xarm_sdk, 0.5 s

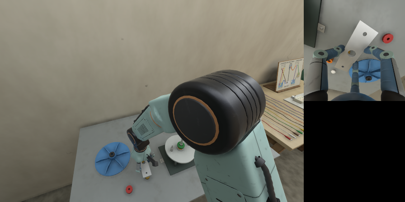R 363 216 79, 1 0 -100, -20 98 0, 50, tips 0 -35 148, 26 19 146, -26 19 147. Base. Camera 59 200 721, 79 -9 -61, -12 -99 0
arm.set_servo_cartesian([362.9, 215.8, 79.4, -180.0, 0.6, -168.6])
arm.set_gripper_position(300)
arm.move_thumb(0.0, -34.9, 147.7)
arm.move_index(26.4, 18.8, 146.3)
arm.move_middle(-25.8, 18.9, 146.5)
base.move(0.0, 0.0, 0.0)

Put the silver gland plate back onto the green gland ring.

arm.set_servo_cartesian([372.8, 182.2, 185.2, -179.7, 0.2, -181.9])
arm.set_gripper_position(214)
arm.move_thumb(0.0, -8.4, 137.4)
arm.move_index(19.6, 2.0, 141.2)
arm.move_middle(-20.7, 2.1, 142.0)
